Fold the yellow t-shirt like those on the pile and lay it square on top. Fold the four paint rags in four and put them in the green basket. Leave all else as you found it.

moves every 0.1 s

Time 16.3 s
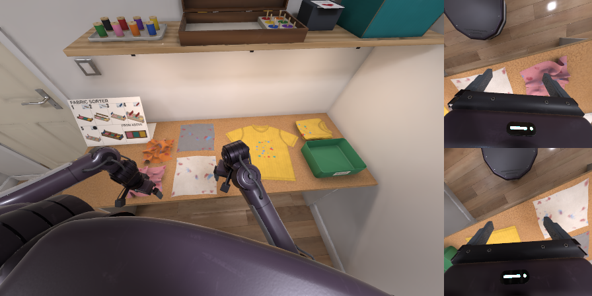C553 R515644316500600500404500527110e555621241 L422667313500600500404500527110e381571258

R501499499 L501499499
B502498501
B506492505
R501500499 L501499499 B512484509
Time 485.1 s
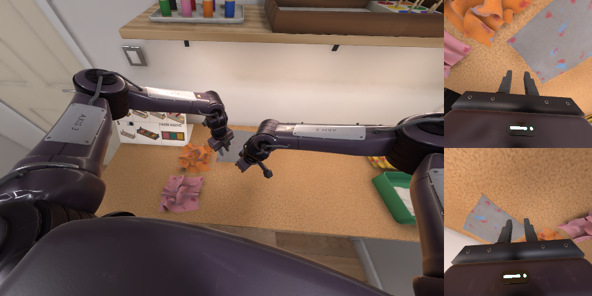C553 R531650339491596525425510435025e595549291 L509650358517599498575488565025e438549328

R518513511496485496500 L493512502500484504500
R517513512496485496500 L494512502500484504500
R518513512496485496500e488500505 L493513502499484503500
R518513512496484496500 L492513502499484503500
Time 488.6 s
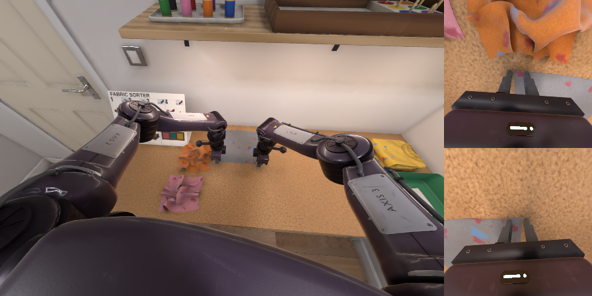C553 R556679357500600500490500400025e573567296 L500679364500600500509500600025e449568326

R501505498 L500504499
R500502498e493510497 L501502499
Le508500500
hold
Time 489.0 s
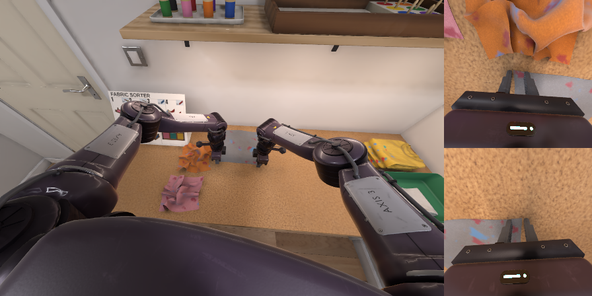C553 R556680358500600500490500400025e572570296 L500680364500600501509499600025e450568327

hold
L500502499
R501502497500499500497 L500502499500500500497
R501502498
L500502500
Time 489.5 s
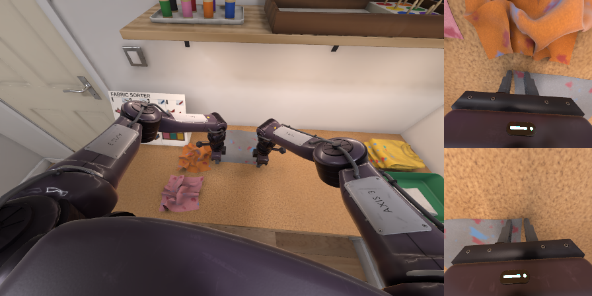C553 R556680358500600501491501400024e572570296 L500680364500600501509499600022e450568327

hold
R501502498500500500495 L500502499499500500497
L500502500
R501502498499500500497 L500502499500500500497
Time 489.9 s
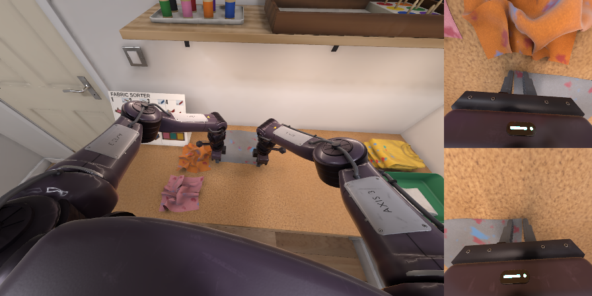C553 R556680358500600501491501400020e572570296 L500680365500600500509500600019e451568327

L500502500
R501502498499500500496 L500502500499500500496
R501502499 L500502501
R501502499500500500496 L500502501500500500496
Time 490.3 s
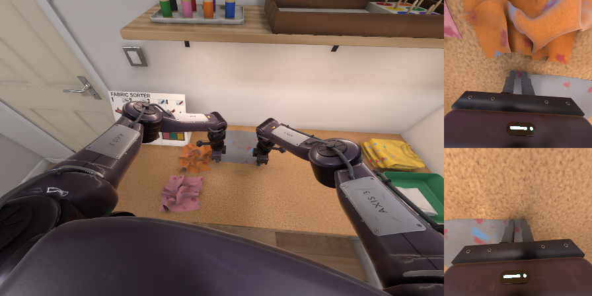C553 R556680359500600500491500400014e570571296 L500680365500600500509500600014e451568327

R501502500 L500502501
R501502499500501500497 L500502502500500501497
R501502500 L500502502
R501502499500500500497 L500502501500500500497
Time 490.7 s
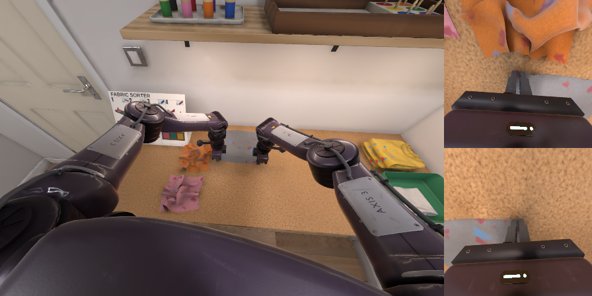C553 R557680360500600500491500400004e568571296 L500680366500600500509500600007e452568327

R501502499 L500502502
R501502498
R501502499 L499502501
R501502500 L499502502
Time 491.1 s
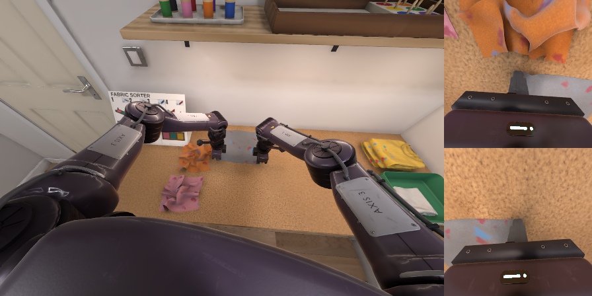C553 R557680361500600500491500400000e567572296 L500680367500600500509500600000e453568327

hold
hold
hold
R501502499500500500500
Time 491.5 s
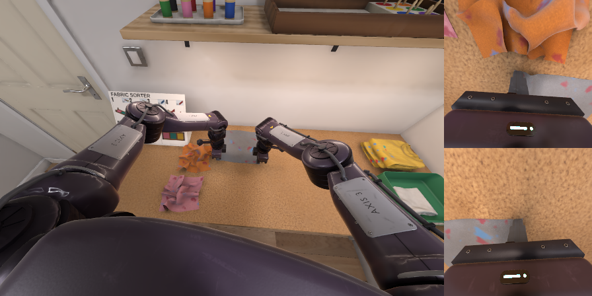C553 R557680361500600500491500400000e566572296 L500680367500600500509500600000e453569327

hold
hold
hold
R501501499 L499501501
R501500499 L499500500
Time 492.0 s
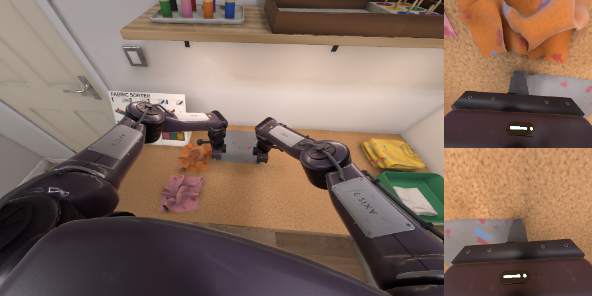C553 R557680361500600500491500400000e565572296 L500680367500600500509500600000e453569327

R500498499 L499498500
R500496498500500500511 L499496499501500500511
R500494496501500500500 L500494497
R501493495502500500528 L500493496501500500528
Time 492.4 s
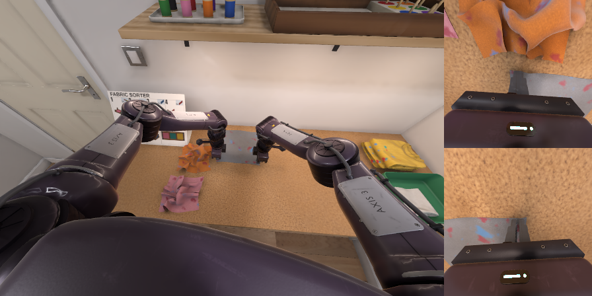C553 R556678360500600501491501400012e568570295 L500678366500600500509500600000e451567326

R502494495 L500494497502500500500
R501495495502500500519 L500496498502500500532
R499496495 L500497498
R500498496501500499504 L500498499501500500507
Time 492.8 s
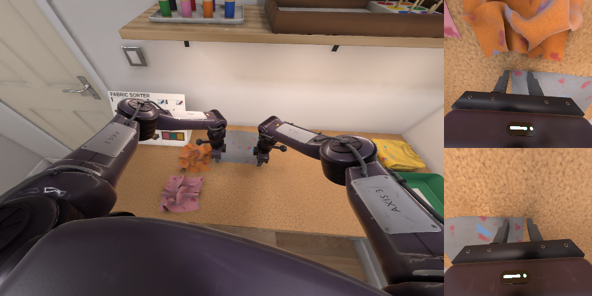C553 R556677359500600503491503400042e574568295 L500677366500600502509497600042e449566327

hold
L499499499501500500500
hold
L500499498
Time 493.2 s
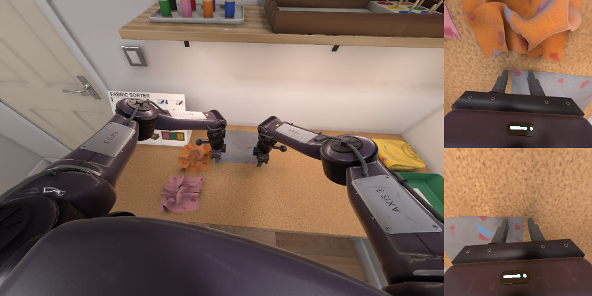C553 R556677359501600503491503400042e575568295 L500677366500600504509496600042e448566327

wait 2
L500500499
R500501498 L500501499
R500503499 L500503500
R500504500 L501505501
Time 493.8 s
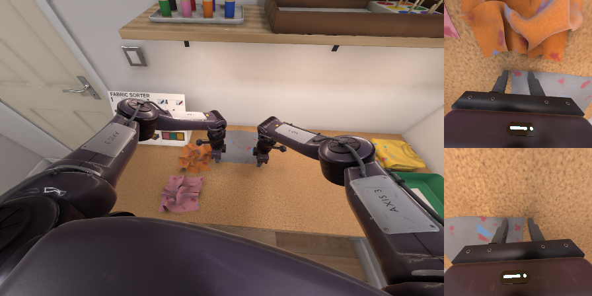C553 R556678360500600503491503400042e573568295 L500677366500600504509496600042e449567327

R500505500501500500500 L501505500
R500505499 L501505500
R501503499 L501503500
R500501499 L501502499
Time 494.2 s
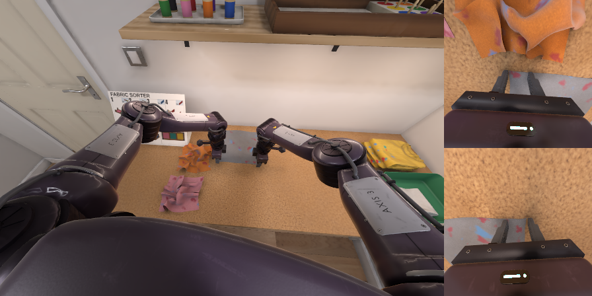C553 R556680360501600504491504400042e571570295 L500679367500600503509497600042e451568327

hold
hold
R500501499500500500496 L500502499500500500496
hold
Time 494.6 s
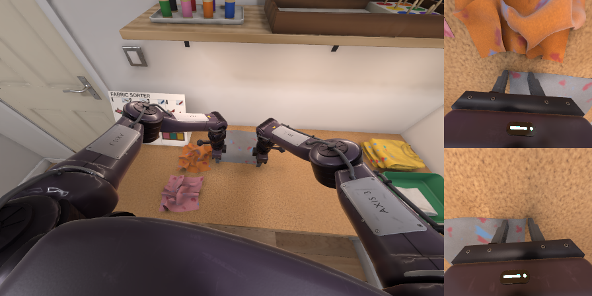C553 R556680361500600503491503400042e570571296 L500679367500600503509497600042e452568327

hold
hold
hold
hold
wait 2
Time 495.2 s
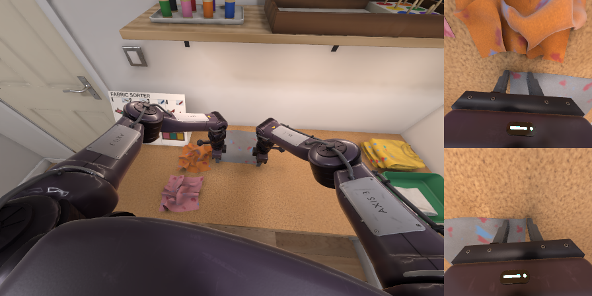C553 R556680361501600503491503400038e569571296 L500679367500600503509497600038e452568327

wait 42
R500501498500500500496 L500502500501500500496
hold
hold
hold
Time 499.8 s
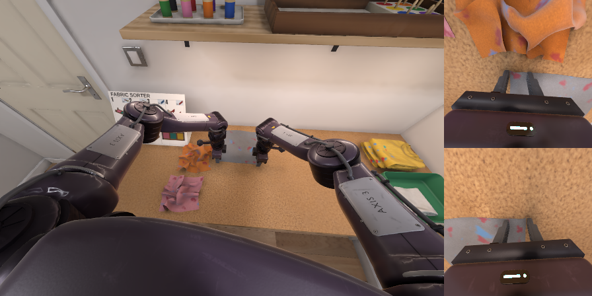C553 R556680361501600503491503400038e569571296 L500680367500600503509497600034e452568327

L500502500501500500497
hold
hold
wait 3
L500502500501500499503
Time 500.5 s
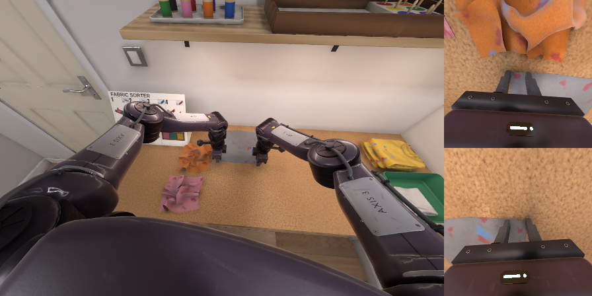C553 R556680361501600503491503400034e569571296 L500680367500600503509497600032e452568327

hold
hold
hold
L500501500500500500497
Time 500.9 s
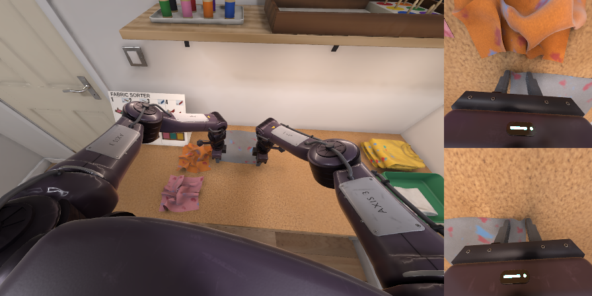C553 R556680361501600503491503400034e569571296 L500680367500600503509497600035e451568327

hold
hold
L500501499501500500496
hold
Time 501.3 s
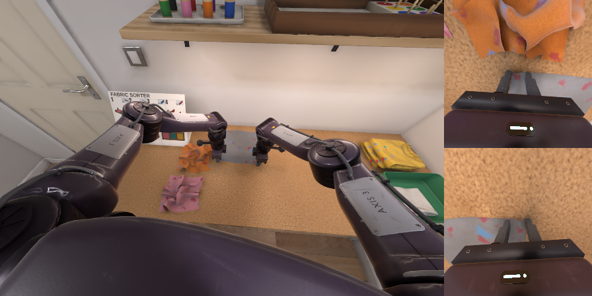C553 R556680361501600503491503400034e569571295 L500680368500600504509496600030e451568327

L500501498500500500503
hold
hold
hold
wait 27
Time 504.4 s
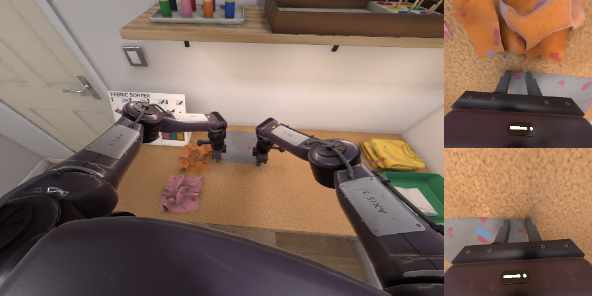C553 R556680361501600503491503400034e569571295 L500680368500600504509496599033e451568327

R501501497500500501496 L500501497499500500497
hold
hold
hold
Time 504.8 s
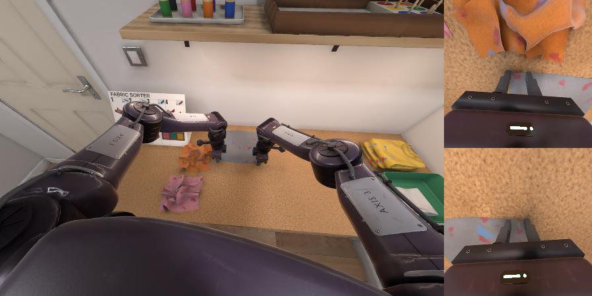C553 R556680361500600504491504400030e570571295 L501680367501600503509496600032e451568327

R500501496
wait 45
R500501496500500500496 L500501498500500500496
hold
hold
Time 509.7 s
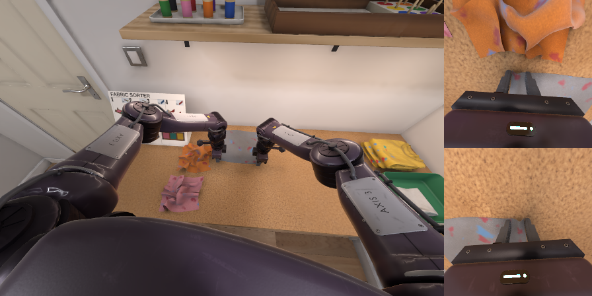C553 R556680361500600504491504400030e570571295 L501680368501600504509496600030e451568327

hold
hold
L499501497500500501497
hold
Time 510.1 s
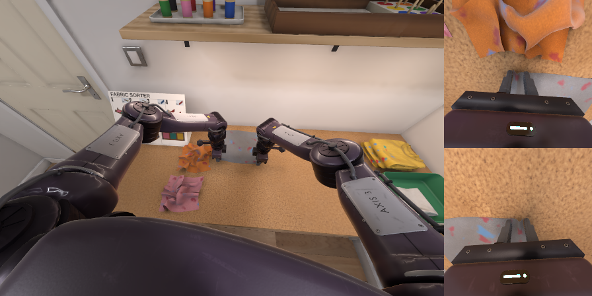C553 R556680361500600504491504400026e570571295 L501680368500600504509496600024e451568327

L500501497499500500500
hold
hold
hold
L500501497500500500503
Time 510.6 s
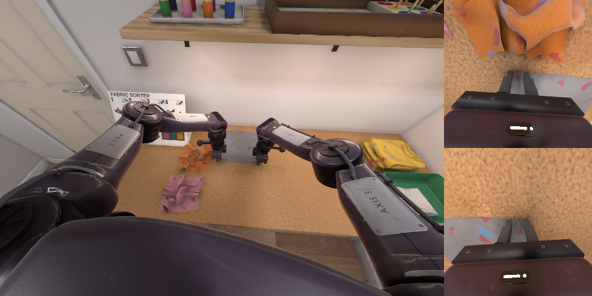C553 R556680361500600504491504400026e570571295 L501680368500600504509496600024e451568327

hold
hold
hold
hold
hold
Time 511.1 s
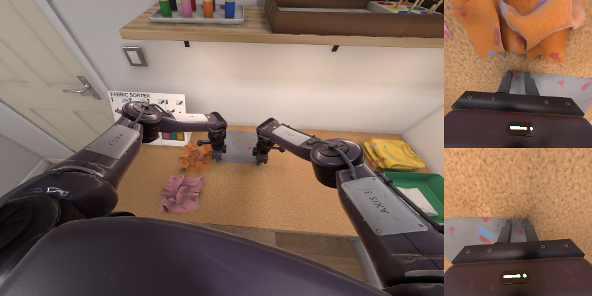C553 R556680361500600504491504400026e570571295 L501680367501600504509496600026e451568327

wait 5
L499501498499500500497
hold
hold
L499501498500500501509
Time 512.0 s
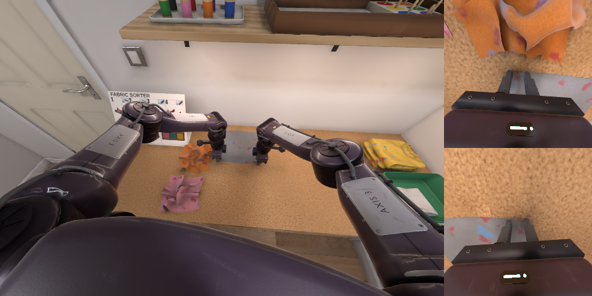C553 R556680361500600504491504400026e570571295 L501680368501600504509496600023e451568327

hold
hold
hold
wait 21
R500501496500500500496 L500501498500500500496
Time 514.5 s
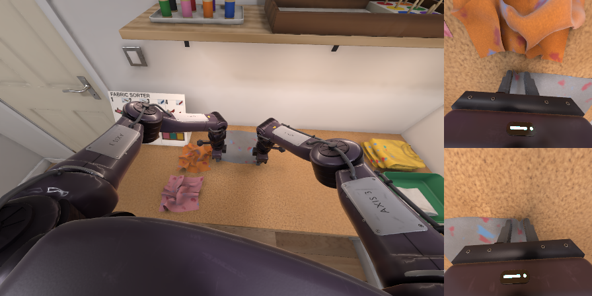C553 R556680361500600504491504400026e570571295 L500680367500600504509496600026e451568327

hold
hold
hold
hold
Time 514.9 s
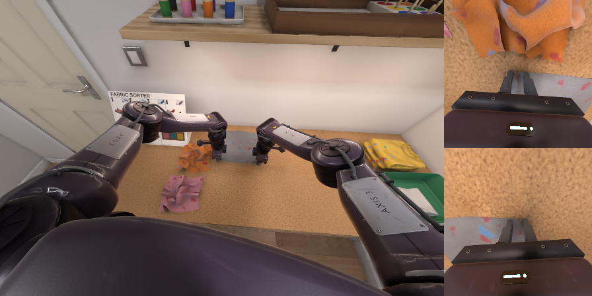C553 R556680361500600504491504400022e571571295 L501680367500600504509496599022e451568327

R500501496499500500497
hold
hold
hold
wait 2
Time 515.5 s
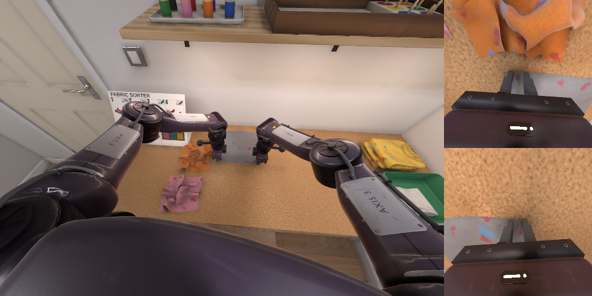C553 R556680361500600504491504400020e570571295 L501680367500600504509496599022e451568327

R500501495500500500503
hold
hold
hold
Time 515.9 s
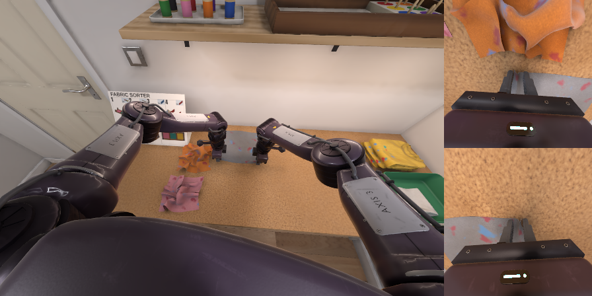C553 R556680361501600504491504400022e571571295 L501680367500600504509496599022e451568327

hold
R500501496499500500497
hold
R500501496499500500509
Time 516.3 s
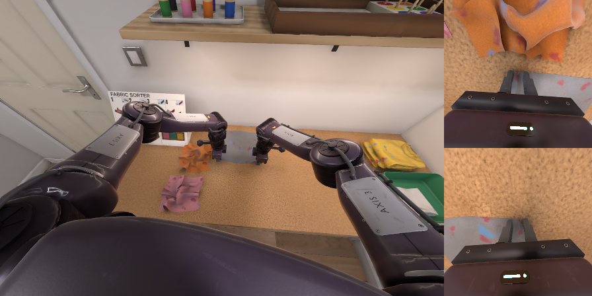C553 R556680361501600504491504400023e570571295 L501680367500600504509496599022e451568327

hold
hold
hold
R501501496500500501497 L499501498499500500494
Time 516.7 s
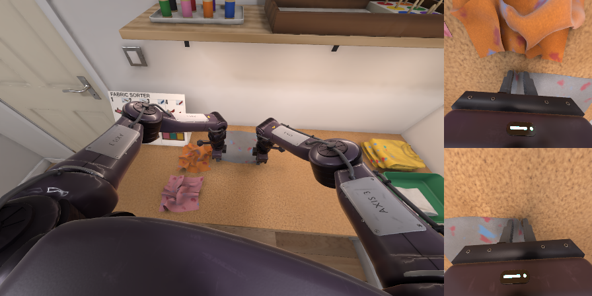C553 R556680361501600504491504400020e570571295 L501680367500600504509496599022e451568327

L499501497
R500501495
hold
R500501495499501500497
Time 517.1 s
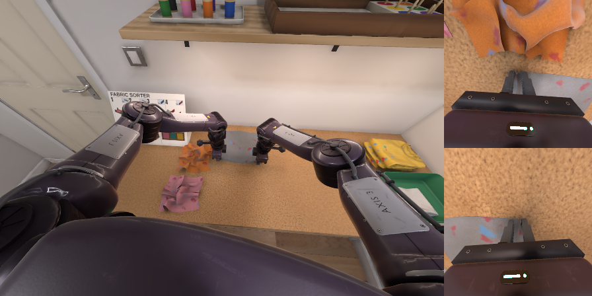C553 R556680361500600504491504400017e571571295 L501680367501600504509496600016e451568326

hold
R500501495499500500497 L499501497500500500495
hold
R500500494500500500497 L499500496499500501497
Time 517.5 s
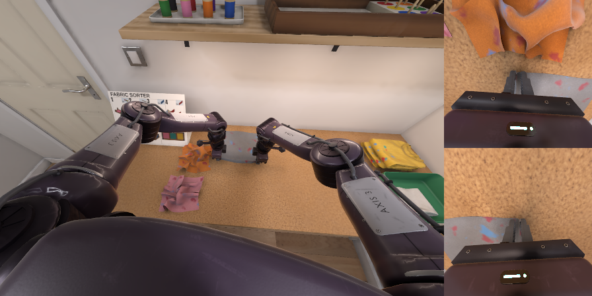C553 R556680361500600504491504400012e570571295 L501680367501600505509495599011e450568326

hold
R501500495499500500497 L500500497500500500497
L500500497500500500500
R501500497500500500505 L499500498500500500505
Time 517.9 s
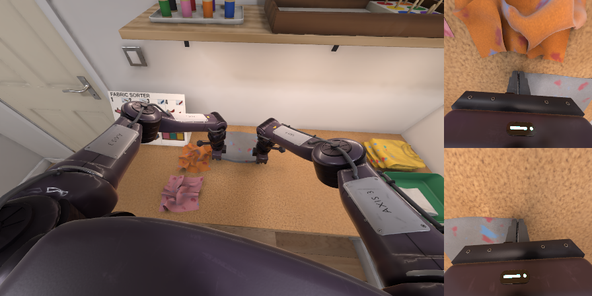C553 R556680360500600503491503400003e571570295 L500680367500600504509496600003e450568327

hold
hold
R501500497500500500495 L500500498499500500495
hold
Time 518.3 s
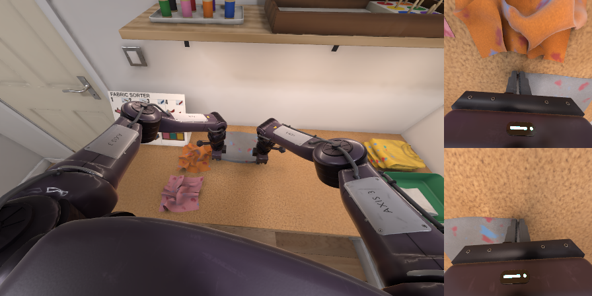C553 R556680360500600504491504400005e572570295 L500680367501600504509496600005e450568327

R501500497
L500500498
hold
hold
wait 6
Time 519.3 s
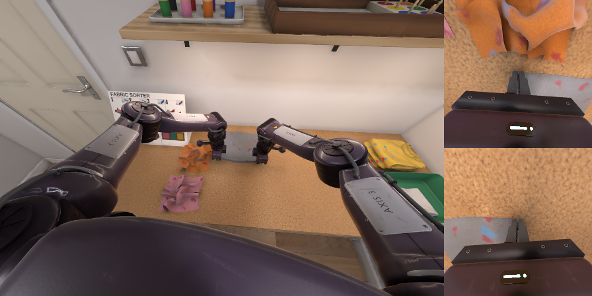C553 R556680360500600504491504400002e572570295 L500680366501600503509497600002e450568326

R501499496 L500499498
R501498495 L500498497
R501495495 L500495496
R501492494 L500492495
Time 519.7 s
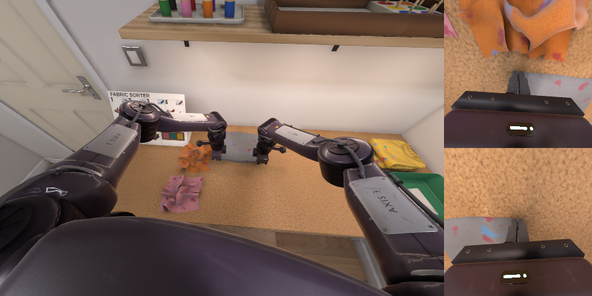C553 R556678359500600504491504400002e574569295 L500678365501600503509497600002e449568326

R501489492 L500489493
R501487490 L501487490
R502483489 L501483488
R502479487 L500479486e493487503
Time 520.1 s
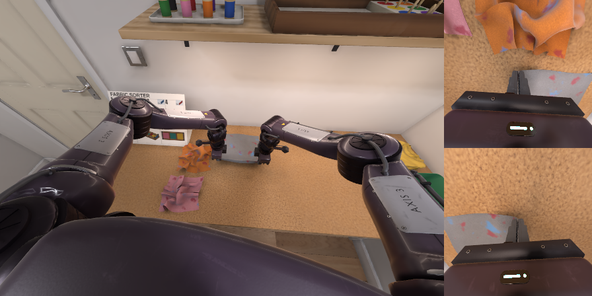C553 R557672355500600504491504401002e582564294 L501672361501600503509497600002e445565327

R502475484 L499475484
R501472481 L500472481
R501469479e521479494 L500469479
R501467478e519478494 L500468478500500501500
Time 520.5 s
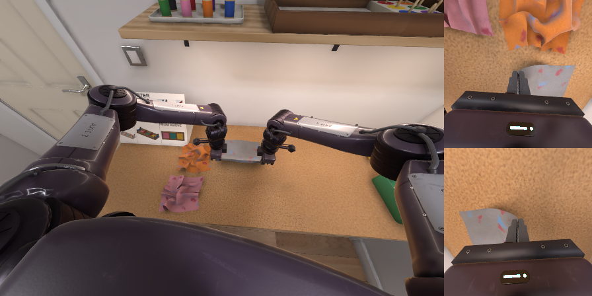C553 R557659347500600504491504401002e593555291 L500659353501600504509496600002e439557327

R501467477 L500467478
R501468477 L499468477
R501469477499500500500 L500469476
R501470476 L500470476e495481500
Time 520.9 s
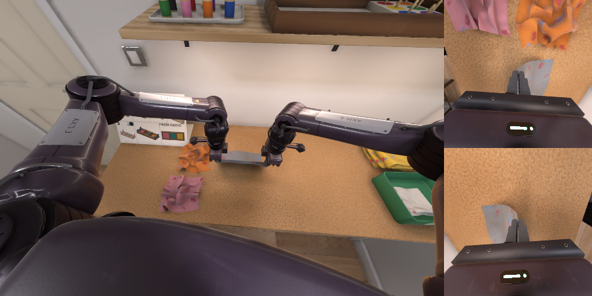C553 R557645338500600504491504400002e602547286 L501645343500600504509496600002e433551327

R501471475499500500500 L499470475499500500500
R500470474498500500500e510478490 L499470473e499470499
R500470473e508473490 L500471472498500500500e503462498
R500472472e507472489 L499472472e504462495
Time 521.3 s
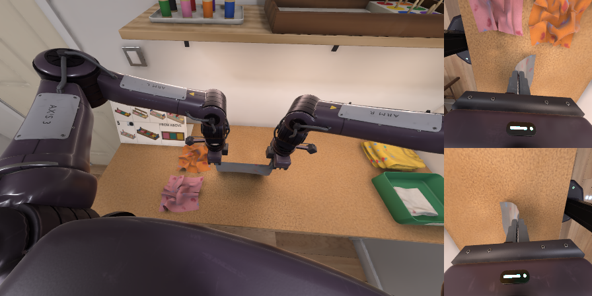C553 R557632327500600502491502400002e609538281 L500632332501600502509498600002e431538326

R500475471498500500500e506475488 L499475471e502471495
R500477472e506481488 L499477472499500501500e501481496
R499482474e505483489 L498481474498500501500e501484496
R499486475499500500500e503483490 L498486475e502483495
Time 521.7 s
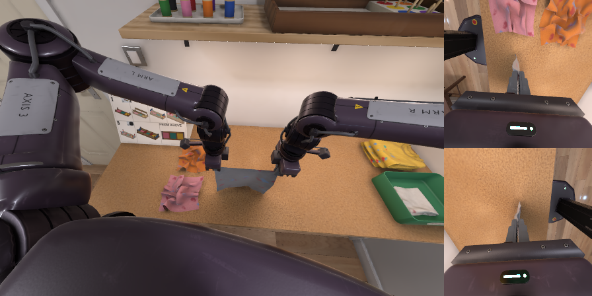C553 R556623315500600501491501400002e612528275 L500623321500600500509500600002e431527324

R498488476e504487491 L498489475e501487496
R498490477 L498490476e500493498
R498492479 L498492479e500496499
R499495481 L498495481e501498500
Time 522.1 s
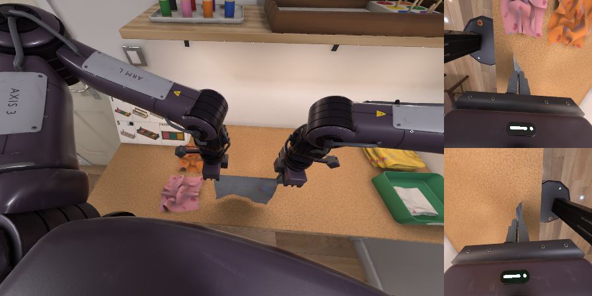C553 R555619306500600501491501400002e615524270 L499619311500600500509500600002e431523323

R499497485 L498496485e501498500
R499498489 L498498489
R499499492 L499499492
R500499495 L499499494
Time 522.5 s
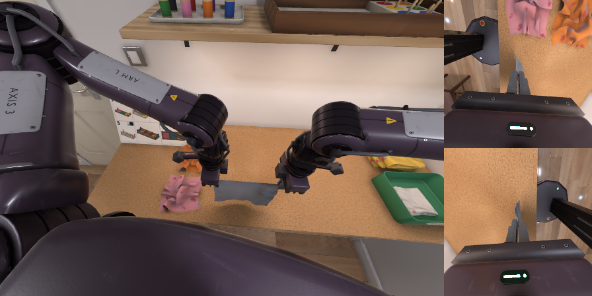C553 R555618301500600500491500400002e616523268 L498618307500600500509500600002e432522323

hold
hold
R500500499
hold
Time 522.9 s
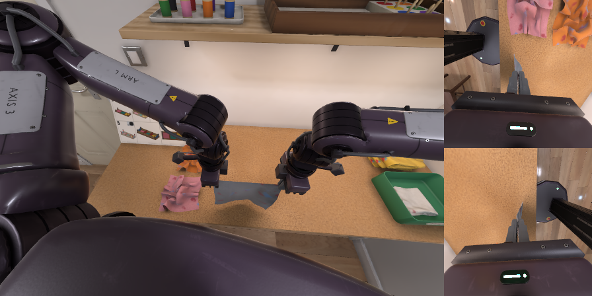C553 R555618301500600500491500400002e616523268 L498618306500600500509500600002e432522323

hold
hold
hold
hold
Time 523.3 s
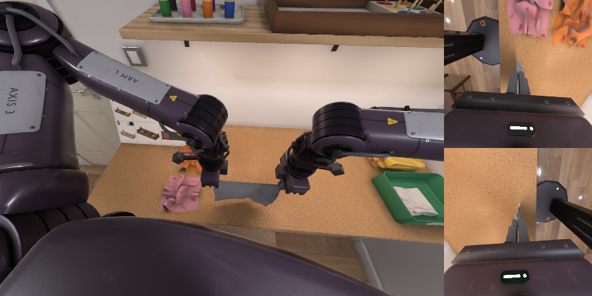C553 R555618301500600500491500400002e616523268 L498618306500600500509500600002e432522323

hold
hold
hold
hold
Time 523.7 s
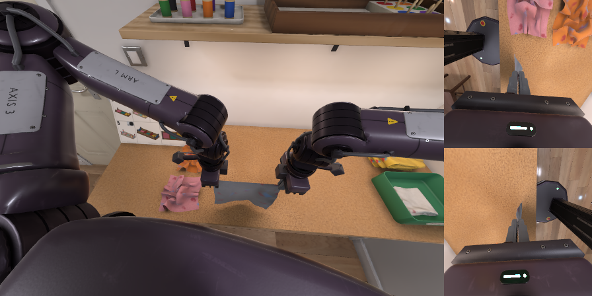C553 R555618301500600500491500400002e616523268 L498618306500600500509500600002e432522323

hold
hold
hold
hold
